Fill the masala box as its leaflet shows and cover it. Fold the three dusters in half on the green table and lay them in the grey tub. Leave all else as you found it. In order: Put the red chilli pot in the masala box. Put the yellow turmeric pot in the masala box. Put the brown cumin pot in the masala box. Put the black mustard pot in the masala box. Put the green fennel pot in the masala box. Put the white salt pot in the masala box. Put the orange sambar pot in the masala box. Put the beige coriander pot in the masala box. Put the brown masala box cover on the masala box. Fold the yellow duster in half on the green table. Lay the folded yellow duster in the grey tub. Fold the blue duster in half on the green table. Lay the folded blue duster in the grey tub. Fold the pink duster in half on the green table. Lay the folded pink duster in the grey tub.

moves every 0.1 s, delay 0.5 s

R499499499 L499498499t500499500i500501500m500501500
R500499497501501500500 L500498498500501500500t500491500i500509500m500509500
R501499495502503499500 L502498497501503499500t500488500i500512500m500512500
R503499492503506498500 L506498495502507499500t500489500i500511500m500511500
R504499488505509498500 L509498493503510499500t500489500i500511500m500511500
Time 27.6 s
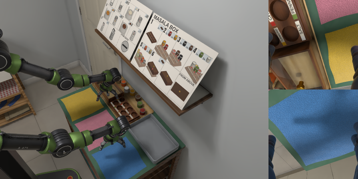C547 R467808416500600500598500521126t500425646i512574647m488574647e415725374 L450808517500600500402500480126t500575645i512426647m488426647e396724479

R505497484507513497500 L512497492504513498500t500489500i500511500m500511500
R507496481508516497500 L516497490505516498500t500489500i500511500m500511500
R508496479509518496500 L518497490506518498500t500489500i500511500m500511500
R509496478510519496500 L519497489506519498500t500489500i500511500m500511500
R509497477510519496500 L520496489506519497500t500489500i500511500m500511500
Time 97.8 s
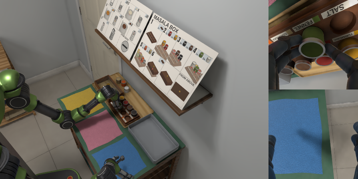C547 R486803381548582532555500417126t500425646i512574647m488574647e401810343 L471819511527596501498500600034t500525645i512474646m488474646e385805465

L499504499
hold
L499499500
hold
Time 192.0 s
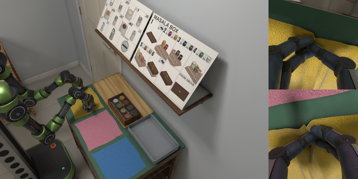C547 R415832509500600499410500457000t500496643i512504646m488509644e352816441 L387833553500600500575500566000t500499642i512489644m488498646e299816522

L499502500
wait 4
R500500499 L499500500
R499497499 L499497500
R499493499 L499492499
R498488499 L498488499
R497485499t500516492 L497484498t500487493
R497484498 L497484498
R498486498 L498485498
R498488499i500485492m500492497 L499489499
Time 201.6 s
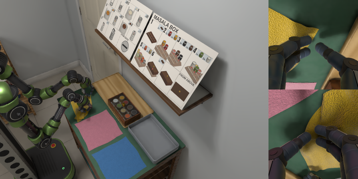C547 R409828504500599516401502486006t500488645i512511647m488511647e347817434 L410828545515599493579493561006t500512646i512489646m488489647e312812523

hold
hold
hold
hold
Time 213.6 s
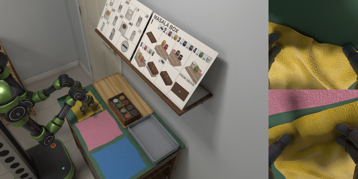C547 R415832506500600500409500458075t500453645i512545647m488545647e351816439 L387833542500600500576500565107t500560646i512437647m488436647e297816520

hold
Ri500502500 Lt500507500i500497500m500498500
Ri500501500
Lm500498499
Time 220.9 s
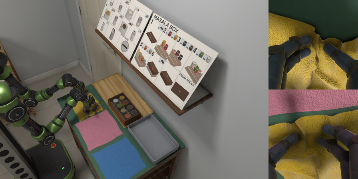C547 R417832505499600499413498451035t500465645i512523646m488512647e352816439 L392832542497600499581503559019t500525646i512489648m488490647e303815521

R498502499t500510498i500494498m500494498 Lt500494500m500502499
Rt500507499i500495499m500495499 Lt500494499
R499502500t500506499i500495500m500495500 Lt500493499
Ri500495500m500496500 Lt500493499
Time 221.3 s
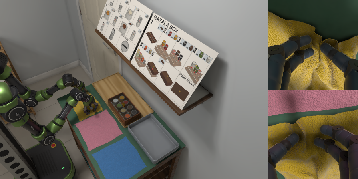C547 R417832505498600499413498451026t500469644i512518645m488506645e352816439 L393832542497600499581503559011t500520646i512489648m488495648e304815521

R499503499t500505500i500495500m500496500 Lt500496498i500504498m500505498
Rt500504499i500494499m500496499 L499502499t500491496i500508497m500510496
R500502500t500504499m500495499 Lt500487494i500512496m500513495
Rt500505499i500495500 Lt500487494i500511496m500513494
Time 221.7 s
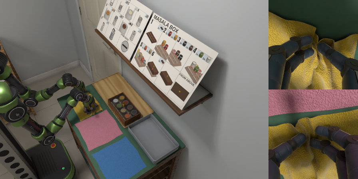C547 R417833505498600499413498451008t500480642i512511643m488499642e352816439 L393832542497600498581503559006t500515646i512490647m488495648e304815521

R500502500i500496500m500495499 L500503500
R500503500t500505499m500494498
Rt500506498i500496499 L500502500
R500503500
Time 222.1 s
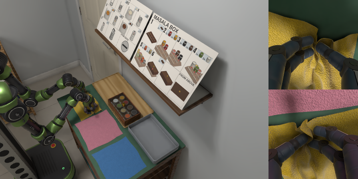C547 R417833505498600499413498451002t500483642i512508643m488497643e352816439 L392832542497600498581503559001t500512645i512492646m488495647e304815521

hold
L500503500
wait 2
R500502500 L500502500
hold
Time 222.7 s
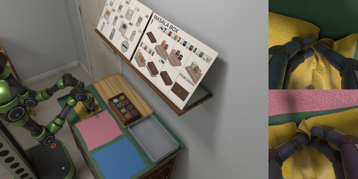C547 R417833505498600499413498451000t500484643i512504643m488496644e352816439 L392832542497600498581503559000t500512645i512494646m488496647e304815521

hold
R500503499
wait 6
R500501500 L499501500
R500498500 L499499500
R500496500 L500496500
R500493500t500507498 L500493500
R499490499 L499490499
R499487499 L498488499
R499486499i500498500 L499487499
R499486500 L499486500
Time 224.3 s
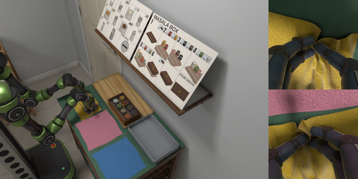C547 R417833505498600499413497451000t500484643i512504643m488496644e352816439 L392832542497600498581503559000t500511644i512494646m488497647e304815521

R499487500 L499487500
R499487500t500507498i500498499 L499487500
R499488500 L499488500
R499489500i500498499 L499489499
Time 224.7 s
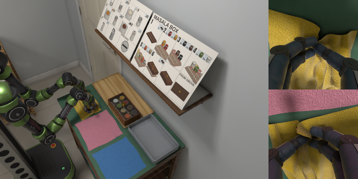C547 R417830505498600499413497451000t500484643i512503643m488497645e353816440 L392829542497600498581503559000t500509644i512498645m488498646e305814521

R500492500 L499492499
Rt500507497i500497499
hold
hold
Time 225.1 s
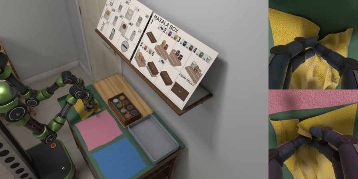C547 R417826505498600499413497451000t500484643i512502644m488497645e354816442 L392825542497600498581503559000t500509644i512498645m488498646e306814521

hold
hold
hold
hold
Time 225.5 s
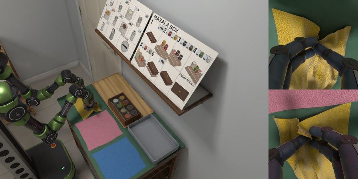C547 R417824505498600499413497451000t500485643i512502643m488497645e355815443 L392823542497600498581503559000t500509644i512498645m488498646e308813521

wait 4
Li500504498
Lt500498499i500497500m500502498
Lt500511501i500484502m500486500
Lt500519502i500476502m500479500
Lt500520502i500478501m500476500
Lt500512501m500483500
Li500494500m500491500
hold
hold
L499500500
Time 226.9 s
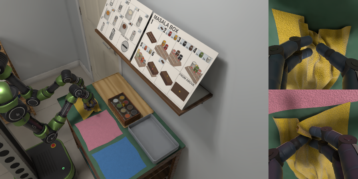C547 R417824505498600499413497451000t500485643i512502643m488497645e355815443 L392823542497600498581503559013t500517644i512486646m488488646e308813521

L500501500
L499504500
L499506500
L499508500
L500509500
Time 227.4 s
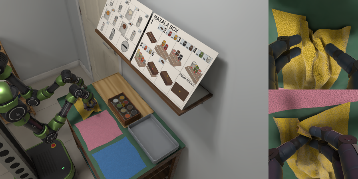C547 R417824505498600499413497451000t500485643i512502643m488497645e355815443 L392823542497600498581503559040t500529645i512472646m488472646e308813521

L500509499
L499509499
L499507499
L499506500
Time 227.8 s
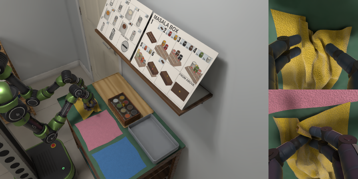C547 R417824505498600499413497451000t500485643i512502643m488497645e355815443 L392824542497600498581503559040t500529645i512472646m488472646e307813521

hold
L499502500
hold
hold
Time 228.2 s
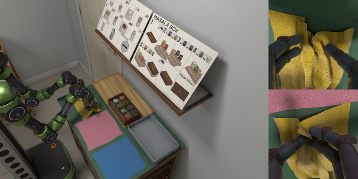C547 R417824505498600499413497451000t500485643i512502643m488497645e355815443 L393827542497600498581503559040t500529645i512472646m488472646e306814521

hold
L499499499500500499500t500509500i500491500m500492500
L499500499501500498500t500513500i500487500m500487500
Li500488500
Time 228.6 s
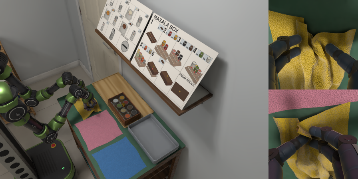C547 R417824505498600499413497451000t500485643i512502643m488497645e355815443 L393829542497600498581503559040t500529645i512472646m488472646e305814521

L499502500
L499503500
L498505500
L498506499
L497507499
L498506499
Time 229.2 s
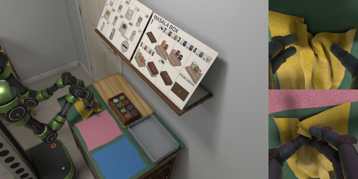C547 R417824505498600499413497451000t500485643i512502643m488497645e355815443 L392829542498600499581502559060t500539646i512462647m488462646e304814521

L498504499
hold
L499501500
hold
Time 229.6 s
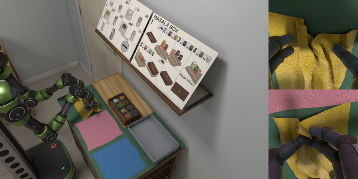C547 R417824505498600499413497451000t500485643i512502643m488497645e355815443 L392830542499600499581501559065t500542645i512459646m488459646e303815521

L499500500
hold
hold
L499500499
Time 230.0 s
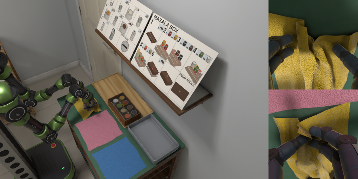C547 R417824505498600499413497451000t500485643i512502643m488497645e355815443 L392832542499600499581501559065t500542645i512459646m488459646e302815520

L499501499
L499502499
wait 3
L500501500
Lt500501500
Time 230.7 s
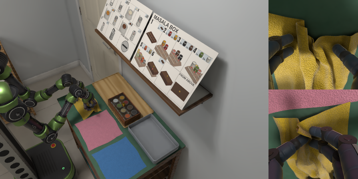C547 R417824505498600499413497451000t500485643i512502643m488497645e355815443 L392832542499600499581501559065t500542645i512459646m488459646e302815520

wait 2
L499501500499499501500t500510500i500491500m500492500
Lt500521500i500480500m500484501
Lt500533498i500469498m500476500
Lt500541494i500474499m500478501
L499502501t500533492i500487500
Lt500517494i500494500m500489499
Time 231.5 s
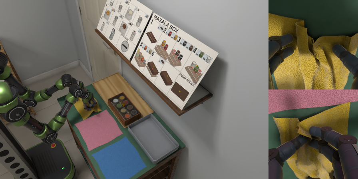C547 R417824505498600499413497451000t500485643i512502643m488497645e355815443 L392832542499600499581501559066t500542645i512459646m488459646e302815520

L498500500t500501500i500499501m500493499
L497500499t500490505m500494499
L497500499t500489505m500496499
L498501500t500491504
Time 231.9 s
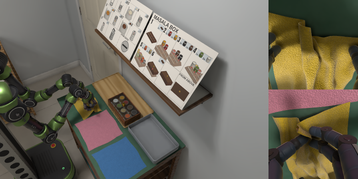C547 R417824505498600499413497451000t500485643i512502643m488497645e355815443 L392833541499600499580502560126t500578644i512428646m488434647e302815520

L498502500t500492503m500501500
Lt500493503
Lt500493503
L497501500t500493503m500501501
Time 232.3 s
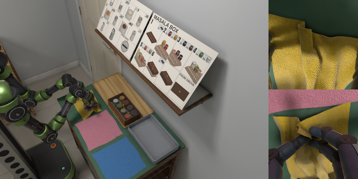C547 R417824505498600499413497451000t500485643i512502643m488497645e355815443 L391833542498600498580502560126t500583642i512426647m488425646e302815521

L497502500t500492503i500501500m500502501
Lt500492503
L497502500t500492503
hold
L497502500t500492503
hold
Lm500502500
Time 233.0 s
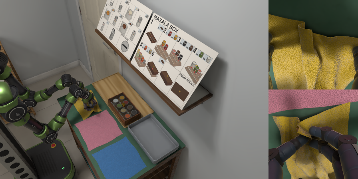C547 R417824505498600499413497451000t500485643i512502643m488497645e355815443 L391833542499600499580501560126t500577645i512426647m488425647e301815520

Lt500493503
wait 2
Lt500493503
L497501499
L497499499
L498496500m500500501
L499492500m500499500
L502491502500500500500t500495502
L505491504501500499500t500498501
L508493507502501497500t500504499
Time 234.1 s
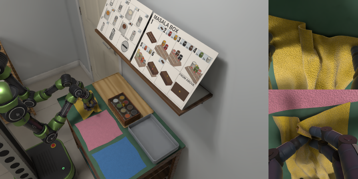C547 R417824505498600499413497451000t500485643i512502643m488497645e355815443 L391833542499600499580501560126t500575646i512426647m488427646e301815520

L509495508503501496500t500506498
L509497509503501496500t500505498
L508500508503500496500
L507502506502500496500t500501499
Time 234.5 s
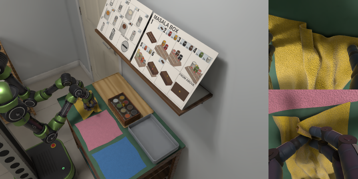C547 R417824505498600499413497451000t500485643i512502643m488497645e355815443 L391831542499600499580502560126t500569648i512426647m488426647e302815521

L504505504
L502505502
hold
hold
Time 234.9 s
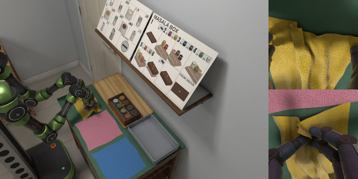C547 R417824505498600499413497451000t500485643i512502643m488497645e355815443 L394829545502600502581497559126t500574646i512426647m488426647e303815521

hold
hold
L499500499501500500500
L499501499501500499500
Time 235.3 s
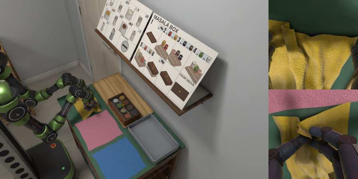C547 R417824505498600499413497451000t500485643i512502643m488497645e355815443 L396831546505600503581494559126t500575646i512426647m488426647e302815521

L499501499502500499500
L499502500
L499502500501500499500
hold
L498501499
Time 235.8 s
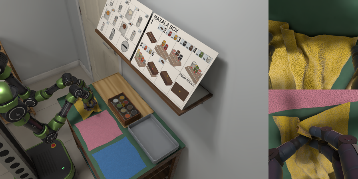C547 R417824505498600499413497451000t500485643i512502643m488497645e355815443 L396831546505600503581494559126t500575646i512426647m488426647e302815521

L496501498
L493501496
L490501494
L487502492
L484503491i500496499
L483503490i500494498
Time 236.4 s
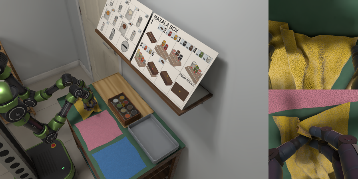C547 R417824505498600499413497451000t500485643i512502643m488497645e355815443 L396831546506600504581492559126t500575645i512426646m488426646e301815521

L482503490i500490497
L481504490i500487496
L481503489i500486495
L481503489i500487495
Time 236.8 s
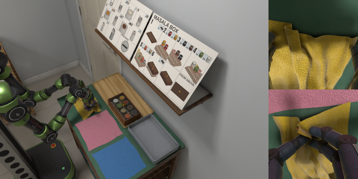C547 R417824505498600499413497451000t500485643i512502643m488497645e355815443 L394831545506600505580492559126t500575645i512431648m488427647e300816520

L483502490i500489495
L485503492i500492496
L488502494i500502500m500497499
L491502495i500506502m500495498
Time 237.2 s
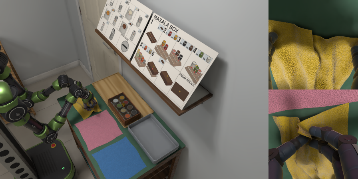C547 R417824505498600499413497451000t500485643i512502643m488497645e355815443 L389831542506600505581492559126t500575645i512432649m488426647e296816519

Li500506503m500492498
Lm500491497
Li500502501m500491497
L498502499m500493497
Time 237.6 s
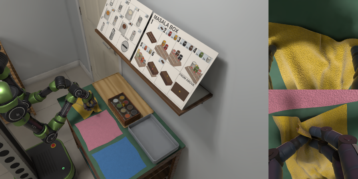C547 R417824505498600499413497451000t500485643i512502643m488497645e355815443 L384831539506600504580492559126t500575645i512419644m488430648e291817518

Lm500494497
hold
L499498499t500492500i500509500m500511501
L499492500t500488500i500513500m500516502
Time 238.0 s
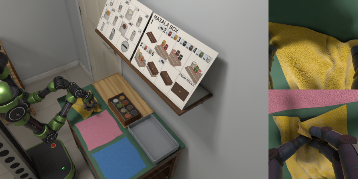C547 R417824505498600499413497451000t500485643i512502643m488497645e355815443 L383831538506600504580493559126t500575645i512425646m488428648e289818518

L501487500t500489500i500513501m500515502
L504484502t500489499i500512500m500513500
L508486504500500500500t500489500i500512500m500512500
L512490506t500489500i500512500m500511500
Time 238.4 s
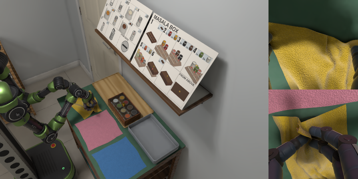C547 R417824505498600499413497451000t500485643i512502643m488497645e355815443 L382831538506600504580492559126t500575645i512426646m488422645e289818518

L515495508t500488500i500512500m500512500
L517498509t500489500i500512500m500512500
L517499509499500500500t500489500i500511500m500512500
L517499509t500498500i500502500m500502500
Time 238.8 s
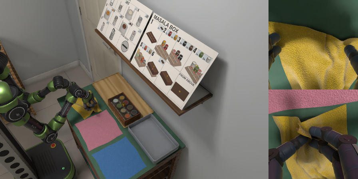C547 R417824505498600498413497451000t500485643i512502643m488497645e355815443 L383829538506600505580492559105t500562646i512440647m488439647e290817518

L516501508t500493500i500505500m500505500
L515504507500500500500t500499500i500501500m500501500
L511508506t500494500i500505500m500505500
L507511504t500499500i500502500m500502500
